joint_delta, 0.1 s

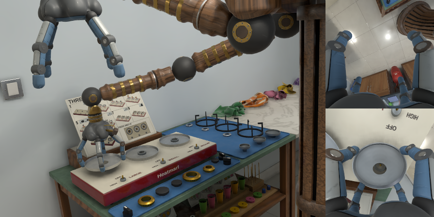R joints -11 68 -73 42 63 -85 12, 768 177 115, -2 -1 -100, 78 63 -2, 152, tips 0 -87 179, 86 -1 179, 0 84 179, -85 -1 179. L joints -6 113 71 116 -118 -96 -25, 359 627 579, 0 0 -100, 0 -100 0, 195, tips 0 110 179, 110 0 179, 0 -110 179, -110 0 179. Torso joints 445. Base. Camera -171 1145 661, 51 -82 -25, -86 -51 -10

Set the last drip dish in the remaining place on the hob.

R490501502482496515494486t500512500i475502500m500476500r525502500 L498500499501499499500500 B500500500
